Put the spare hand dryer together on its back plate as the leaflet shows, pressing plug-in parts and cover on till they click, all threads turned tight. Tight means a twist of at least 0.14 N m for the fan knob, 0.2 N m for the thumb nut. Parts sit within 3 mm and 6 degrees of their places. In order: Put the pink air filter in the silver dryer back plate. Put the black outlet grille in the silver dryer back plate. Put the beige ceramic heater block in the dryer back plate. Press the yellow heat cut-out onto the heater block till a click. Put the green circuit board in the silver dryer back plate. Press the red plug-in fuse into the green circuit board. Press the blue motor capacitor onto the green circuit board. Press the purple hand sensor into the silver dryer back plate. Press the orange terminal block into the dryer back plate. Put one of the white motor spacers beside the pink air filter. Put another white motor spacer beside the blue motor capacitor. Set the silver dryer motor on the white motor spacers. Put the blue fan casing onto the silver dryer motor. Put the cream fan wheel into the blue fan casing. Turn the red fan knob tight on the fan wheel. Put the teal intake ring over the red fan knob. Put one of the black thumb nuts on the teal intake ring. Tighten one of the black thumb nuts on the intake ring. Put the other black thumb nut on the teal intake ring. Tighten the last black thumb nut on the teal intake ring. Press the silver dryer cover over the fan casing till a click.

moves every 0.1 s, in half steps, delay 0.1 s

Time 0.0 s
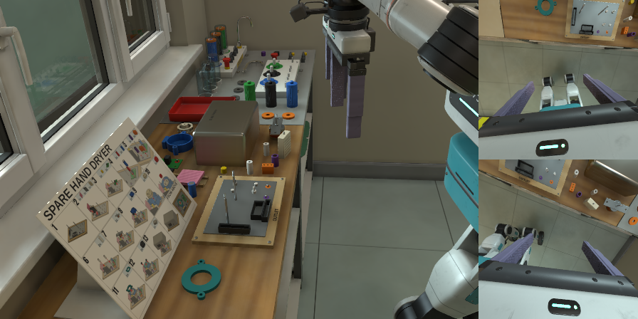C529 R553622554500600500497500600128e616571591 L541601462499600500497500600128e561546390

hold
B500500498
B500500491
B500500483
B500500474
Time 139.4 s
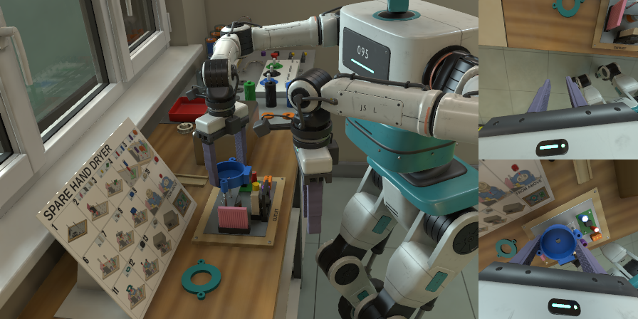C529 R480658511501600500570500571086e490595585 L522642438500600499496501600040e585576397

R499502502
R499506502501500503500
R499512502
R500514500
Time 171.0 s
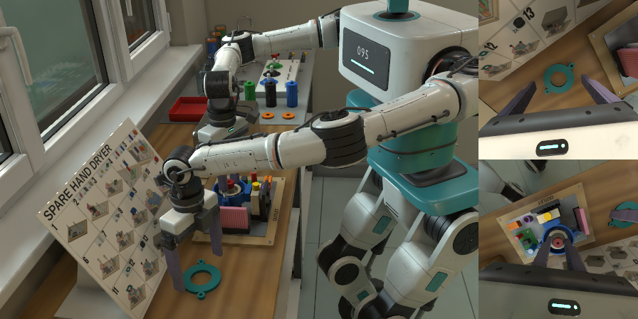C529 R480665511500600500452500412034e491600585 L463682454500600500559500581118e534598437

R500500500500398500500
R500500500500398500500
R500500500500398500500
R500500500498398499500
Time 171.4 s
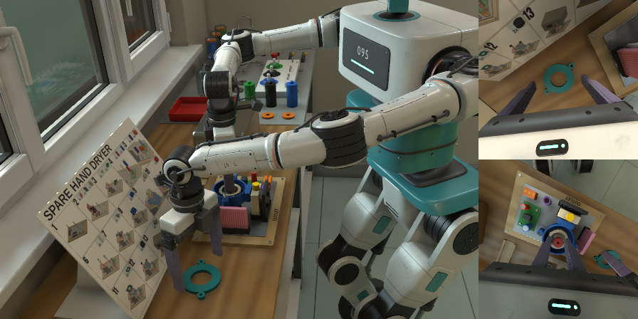C529 R480665511500600501528500404034e491599585 L463682454500600500559500581118e534598437

R500500500498398499500
R500500500500398500500
R500500500500398500500
R500500500500398500500
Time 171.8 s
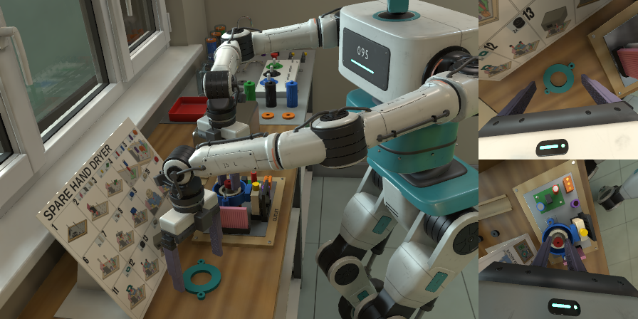C529 R480665511500600500587500451034e490599585 L463682454500600500559500581118e534598437

R499500502500398500500
R500500500500398500500
R500500500500398500500
R500500500500398500500
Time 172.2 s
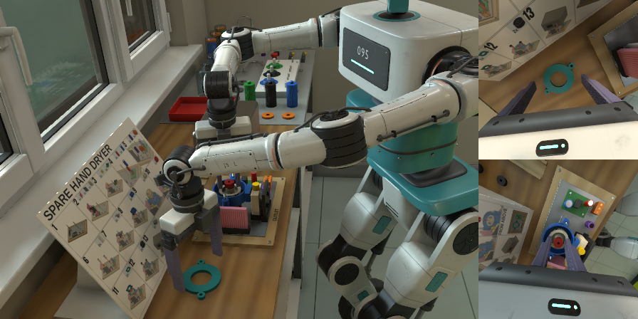C529 R480665511500600501599500516034e490598585 L463682454500600500559500581118e534598437

R500500500500398500500
R500500500500398500500
R500500500500398500500
R500500500500398500500
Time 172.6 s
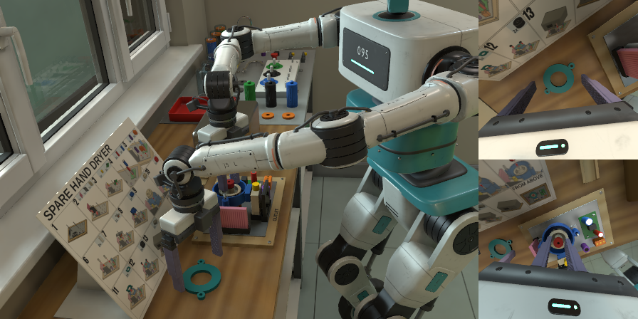C529 R480665511500600500551500586034e490597585 L463682454500600500559500581118e534598437

R500500500500398500500
R500500500500398500500
R500500500500398500500
R500500500500398500500
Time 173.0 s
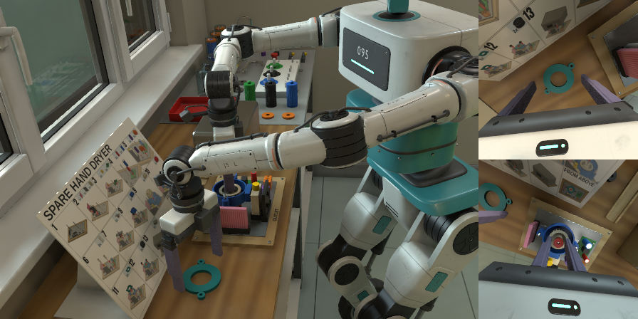C529 R480665511500600500476500597034e490597586 L463682454500600500559500581118e534598437

R500500500500402500500
R500500500500416500500
R500500500500436500500
R500500500500464500500
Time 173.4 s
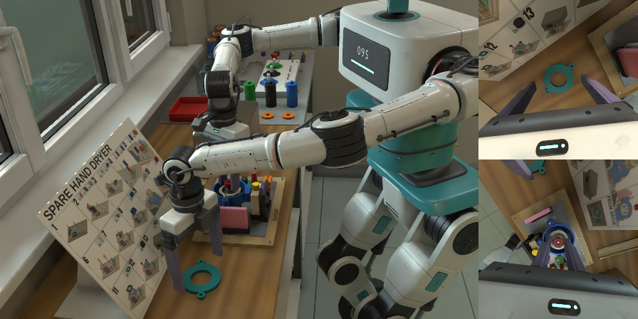C529 R480665511500600500420500560034e490596586 L463682454500600500559500581118e534598437

hold
hold
R498500499502502501480
hold
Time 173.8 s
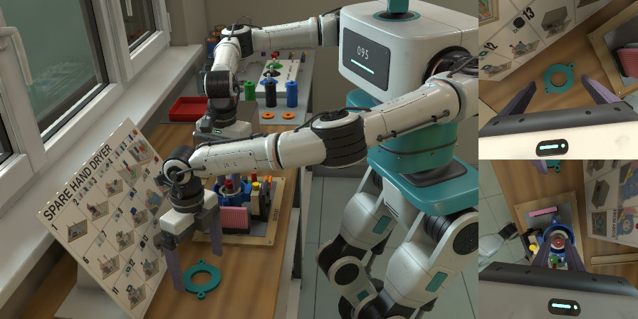C529 R480665511500600500414500552034e490596585 L463682454500600500559500581118e534598437

R500500500500500500500
hold
hold
hold
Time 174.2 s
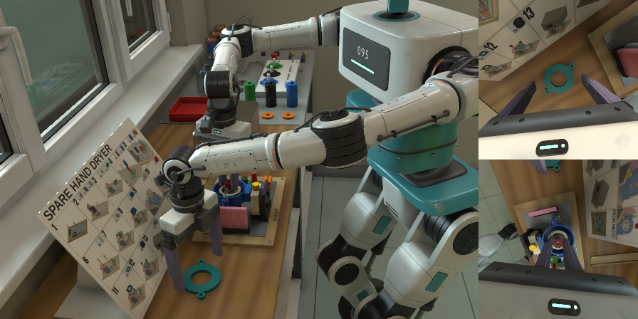C529 R480665511500600500415500552024e490596585 L463682454500600500559500581118e534598437

R500500500500504500500
R500500500500524500500
R500500500500550500500
R500500500500576500500
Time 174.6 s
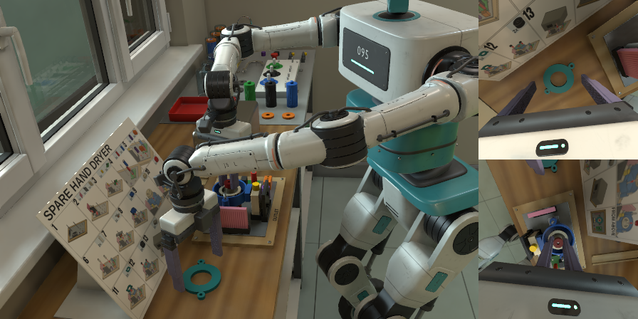C529 R480665511500600500422500563024e490596585 L463682454500600500559500581118e534598437

R500500500500594500500
R500500500498602499500
R500500500498602499500
R500500500500602500500e500498500
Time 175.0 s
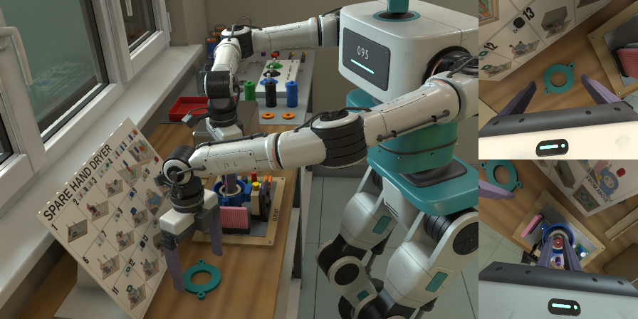C529 R480665511500600500472500596024e490597585 L463682454500600500559500581118e534598437

R501500498500602500500
R501500498500602500500
R500500500500602500500
R500502500500604500500
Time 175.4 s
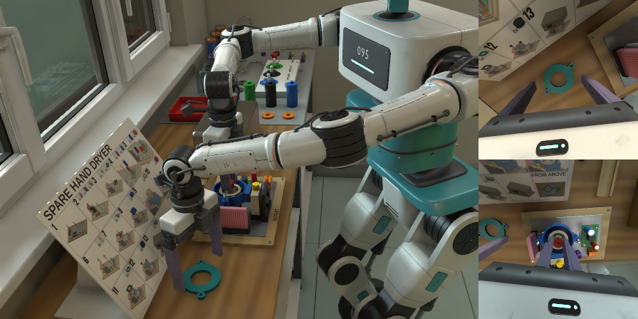C529 R480665511500600501556499583024e490597585 L463682454500600500559500581118e534598437

R500502500500604500500
R500502500499602502500
R501502498499602502500
R498502499500602500500
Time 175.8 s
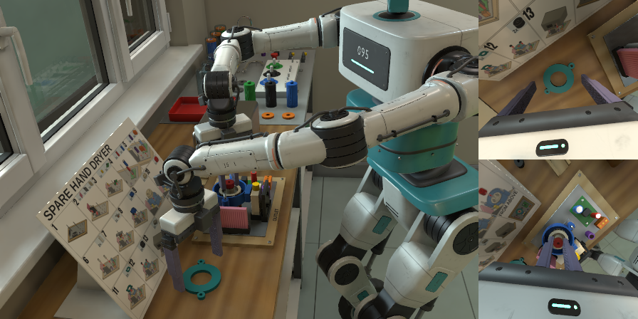C529 R480665511500600501598500520024e490598585 L463682454500600500559500581118e534598437

R498502499500602500500
R498502499500604500500
R500502500499604502500e499496502
R498502499499602502500
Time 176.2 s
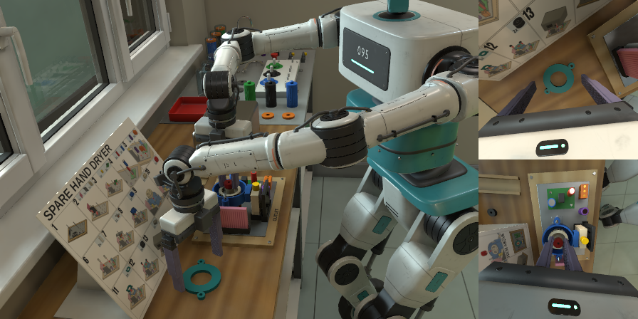C529 R480665511501600500589499453024e490599585 L463682454500600500559500581118e534598437

R498502499500602500500
R498502499500602500500
R498502499500602500500
R497502501500604500500
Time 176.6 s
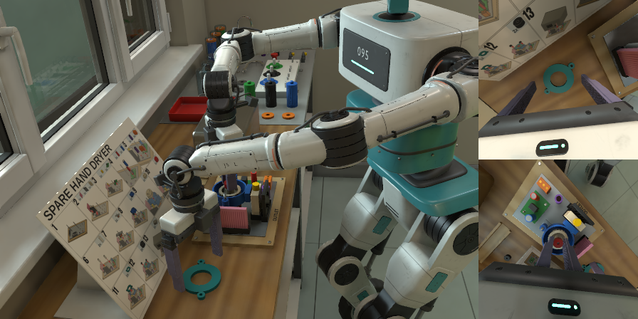C529 R480665511501600500531499405024e490599585 L463682454500600500559500581118e534598437

R497502501502604501500
R497502501502602501500
R499502502500602500500
R499502502500602500500
